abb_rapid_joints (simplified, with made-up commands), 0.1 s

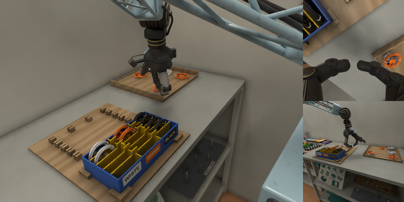R joints -53 63 -79 121 71 58 -33, 627 -69 978, 9 -14 -99, 87 -48 14, 13, tips 0 -19 158, 30 125 157, 0 17 160, -30 125 157. Torso joints 550. Base. Camera 136 476 1339, 62 -62 -49, -73 -68 -5
MoveAbsJ [-52.8,62.6,-79.3,121.2,71.2,58.4,-32.8], v10, fine, tool0;
g_MoveTo 13.0;
Set_thumb [0.0,-19.0,157.7];
Set_index [30.3,124.6,157.1];
Set_middle [0.0,17.3,160.4];
Set_ring [-30.3,125.0,156.6];
Set_torso [549.9];
Set_base [0.0,0.0,0.0];

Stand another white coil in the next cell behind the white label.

MoveAbsJ [-46.3,66.0,-78.7,114.4,70.4,60.4,-25.5], v400, fine, tool0;
g_MoveTo 13.5;
Set_thumb [0.0,-18.9,157.9];
Set_index [30.3,123.7,157.3];
Set_middle [0.0,16.9,160.3];
Set_ring [-30.3,124.1,157.6];
